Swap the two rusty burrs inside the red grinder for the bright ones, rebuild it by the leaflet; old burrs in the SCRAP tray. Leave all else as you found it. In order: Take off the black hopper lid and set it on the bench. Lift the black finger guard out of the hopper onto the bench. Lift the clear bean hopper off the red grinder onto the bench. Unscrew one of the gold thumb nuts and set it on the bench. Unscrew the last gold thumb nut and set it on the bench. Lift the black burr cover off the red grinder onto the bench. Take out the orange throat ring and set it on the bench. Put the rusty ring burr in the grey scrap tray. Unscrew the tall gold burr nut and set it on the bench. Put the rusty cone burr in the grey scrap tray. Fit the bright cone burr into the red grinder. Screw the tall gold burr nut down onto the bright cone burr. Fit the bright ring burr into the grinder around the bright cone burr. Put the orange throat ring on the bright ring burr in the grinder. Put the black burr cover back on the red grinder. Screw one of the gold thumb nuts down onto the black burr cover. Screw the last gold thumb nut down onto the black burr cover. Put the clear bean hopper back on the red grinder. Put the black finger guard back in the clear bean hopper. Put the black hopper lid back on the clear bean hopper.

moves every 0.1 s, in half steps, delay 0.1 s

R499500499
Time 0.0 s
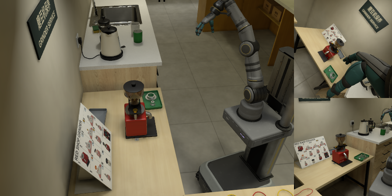C538 R583671627500600500406500466081t513490603i518589604m503590605e638678592

hold
Ri501500500
Rm501500500
Ri502500500m502500500
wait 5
B503499499
B510496495
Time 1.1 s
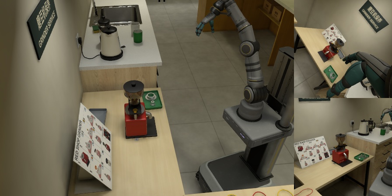C538 R583671627500600500406500466081t513490603i520589604m505590605e638678592

B521492490
B532488485
B542485481
B551482477
B558479473
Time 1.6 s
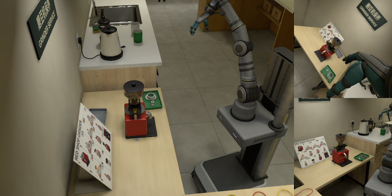C538 R571671631500600500404500471081t513490603i520589604m505590605e622678593

B563476471
B566474469
B568474468
B567474468
B565476470
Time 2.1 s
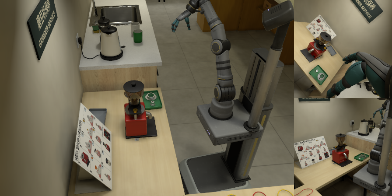C538 R543671642500600500402500481081t513490603i520589604m505590605e590678600

B561477472
B555479474
B548482477
B539486482
R501498499 B529490487
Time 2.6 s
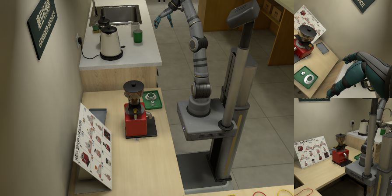C538 R520672654500600500401500490081t513490603i520589604m505590605e564678607

B518493492
hold
hold
hold
hold
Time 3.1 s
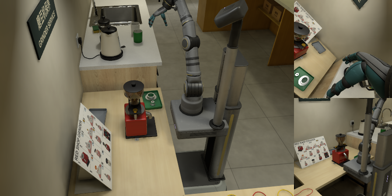C538 R515671657500600500400500492081t513490603i520589604m505590605e560678609

hold
R497498500
R499492499e500492500
R497482500e500482500
R497478500e501476499
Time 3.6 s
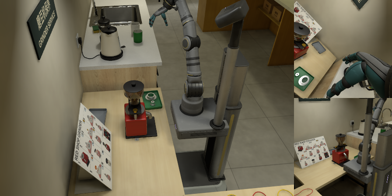C538 R515671657500600500400500492081t513490603i520589604m505590605e560678609

hold
hold
hold
R497498497i500499500
R489500480t500506501i500491501m500494500
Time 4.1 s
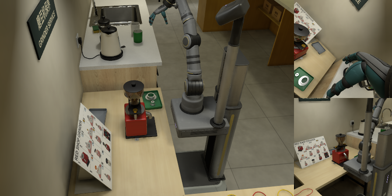C538 R515668657500600500400500492081t513490603i520588604m505590605e560675609

R480502458t500511501i500486501m500488500
R467514427t500512501i500486501m500488500
R457528404t500512500i500488500m500488500
R449544386t500511500i500489500m500488500
R446554378t500511500i500497500m500488500
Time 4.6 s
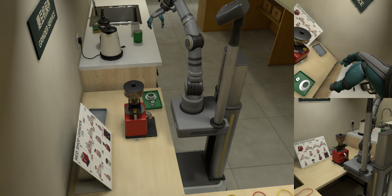C538 R509672643500600500400500492052t513506605i520569606m505572605e561669589

R445558376t500505500i500496500m500495500
R445560376t500504500m500496500
R445560376500498500500t500503500
R446560378t501518497i499491499m500490498e500524391
R446560378t500501500i500499500m500499500e502530400
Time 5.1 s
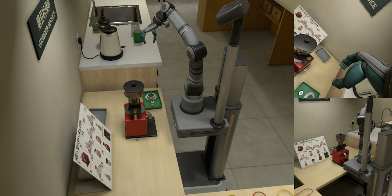C538 R498684617500600501400500491034t513516604i520563605m505563605e560670562

R445560379e503534407
R445560379e509536415
R445560379t500497500m500502500e513538423
R446560378e515538431
R446562381i500501500e516540438
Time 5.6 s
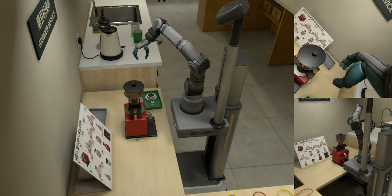C538 R486697592500600501400500491038t513514604i520564606m505564605e562677544

R449562386e515538445
R453562396e514536454
R463556417e511528465
R472548441e509522475
R484530468
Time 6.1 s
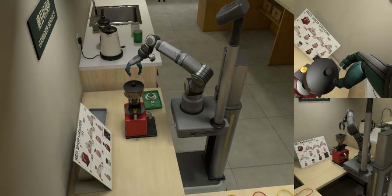C538 R478709572500600501400500491038t513514604i520565606m505565605e565684534

hold
hold
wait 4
R498498504
hold
hold
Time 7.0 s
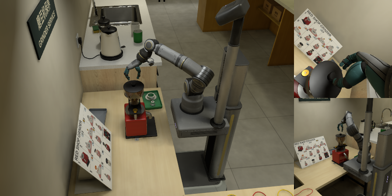C538 R477710570500600500400500491038t513514604i520565606m505565605e565685534

hold
hold
R499524501499498499500t500505500i500494500m500495500
R497548503
R497566503i500494500m500495500e506508492
R500564503t500504500i500494500m500495500
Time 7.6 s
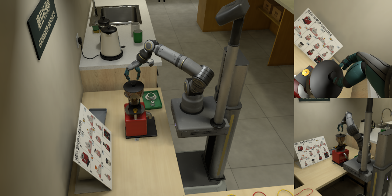C538 R477715570500600500400500490030t513518604i520560606m505560605e566685534

R500544503t500504500i500494500m500495500
R499524501i500494500m500495500
R499508501t500504500i500494500m500495500
R499502501t500499500i500499499m500495500
Rt500502500i500497499m500499500
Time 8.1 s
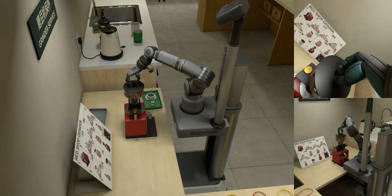C538 R477722570500600500400500490020t513521605i520553606m505554605e566686533

Rt500507499i499496499m500499499
Rt501511498i499495499m500498499
Rm500497499
R499492501t501510497i499493498m500495498
R499480501
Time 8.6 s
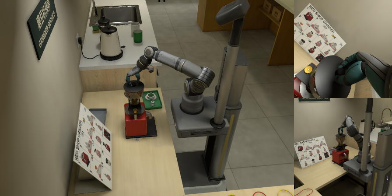C538 R477722570500600500400500490018t513522605i520552606m505554605e566686533

R497460503
R496444507t501511497e488492508
R482430519500504500500e472484517
R463422543500510500500t501512497i499493498m500495498e452474531
R440438567500518500500t501513497i499492498m500494498e433466546
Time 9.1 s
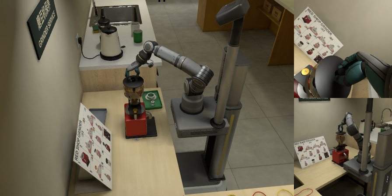C538 R475711572500600500400500492018t513522604i520552606m505553605e563684535

R420468591500524500500e422466557
R411506602500526500500e417474561
R410532609499528501500e414484561
R414548610500528503500e414494558
R419556613500528503500e413504553
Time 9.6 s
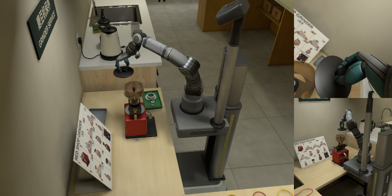C538 R458710592501600499400501510018t513522604i521551606m506553605e546679548

R428560616501528501500
R439564619501528501500
R453574620501528501500
R466584616501526501500
R476600604500522500500
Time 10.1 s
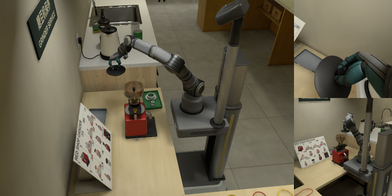C538 R446724616500600500404501529018t513522604i521551606m506553605e529682558

R484616586500518500500
R489632565500514500500
R496642545501510501500e456536514
R498648530t502514497
R499648520501504501500
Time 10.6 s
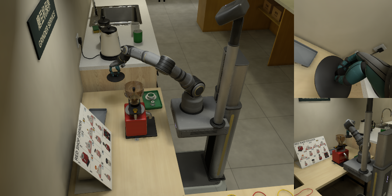C538 R444750629500600500407500538018t513522605i521551606m506553605e519689564

R500648511500504500500e457548510
R500648506e451568497
R501648501e444592484
R501646501e445600485
R501640501e454594494
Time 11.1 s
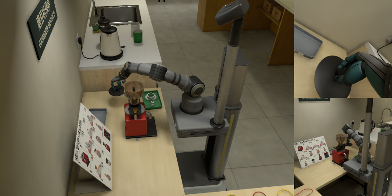C538 R443781630500600499408501539017t513522605i521551606m506553605e508703563

R501632501e463590499
R500612500e472582499
R500500500
Rt503513496
hold
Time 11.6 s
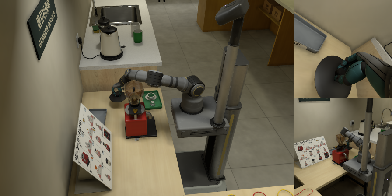C538 R444788631500600500408500539017t513522605i521551606m506553605e506708563

hold
hold
R497482500
R497464500
R499440501
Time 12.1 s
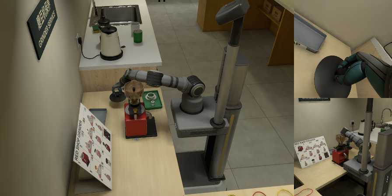C538 R443786631500600500408500539017t514522605i521551606m506553605e507707563

R501424499
R500408492500498500500
R499394482500496500500
R497384456500490500500
R498380433500486500500
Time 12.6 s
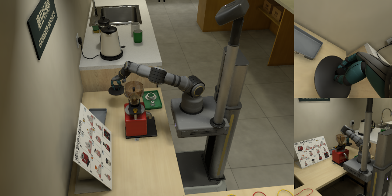C538 R443768628500600500407500537017t514522604i521551606m506553605e512699559

R496384408500480500500
R497394394499476499500
R494404382499474499500
R495412377499472499500
R493420370500472500500e555480454
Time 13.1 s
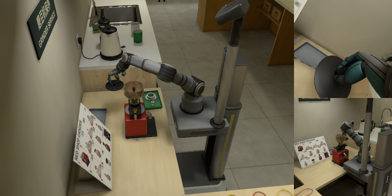C538 R442746607500600500402500522017t514522604i521551606m506553605e524690550

R495424368500472500500e553486457
R494428367500472500500e548490461
R494428367500470500500e545492469
R495430365500470500500e541492473
R498434363499468499500e536494477
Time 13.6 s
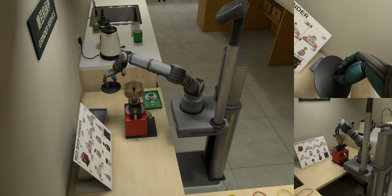C538 R441731579500600501400500501017t514522604i521551606m506553605e534688542

R504442360499468499500e535496479
R509454357499468499500
R518468355499466501500t500513496
R528482354499466501500
R539500357499464501500
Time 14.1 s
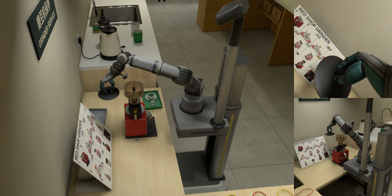C538 R443722549500600500402500478017t513522604i521551606m506553605e542687537

R548516360499464499500e552506471
R554534368499466499500
R560548373499466499500
R565562379500468500500
R569570386500468500500
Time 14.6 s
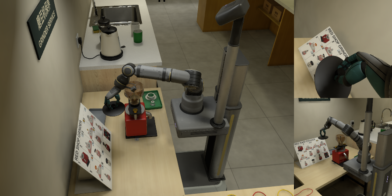C538 R454729521500600500411500455017t513522604i521551606m506553605e554689531

R570576391500470500500
R573578394500470500500e552516482
R572578395500470500500e547520480
R572580395500470500500
R570584399499472499500
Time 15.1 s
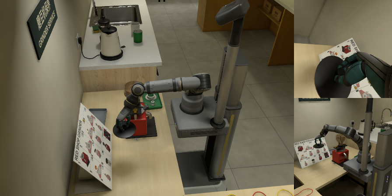C538 R469745498500600501422500437017t513522604i521551606m506553605e565692527

R567590402499472499500
R563600409499474499500
R560608414500476500500
R551618425500480500500e507544472
R546626435500482500500t502513497e500552467
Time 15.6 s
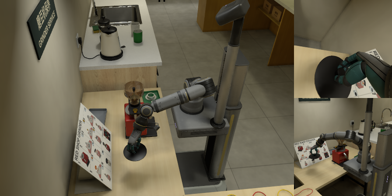C538 R482766479500600501435501424017t513522604i521551606m506553605e569697523

R534634449499486499500e493560466
R528640460497488500500
R519638474497492500500
R512628483
R504604493500498500500
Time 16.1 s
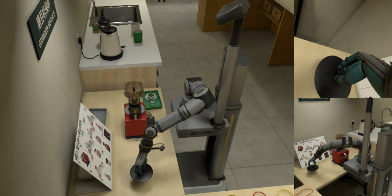C538 R488794470500600500441500419017t513522604i521551606m506553605e566711517

R501578499
R500544503
R500520503
hold
hold
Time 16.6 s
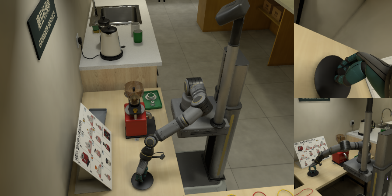C538 R488804470500600500442500419018t513522605i521552606m506553605e564717515

hold
R499498501t501507499i499496499m500497499
Rt500499500i500500501m500499500
Ri500501500m500501500
Rt500499500i500502500m500502500
Rt500499500i500502499m500503500
Rt500498500i500503500m500503500
Rt500492500i500511500m500509500
Ri499511500m500509500
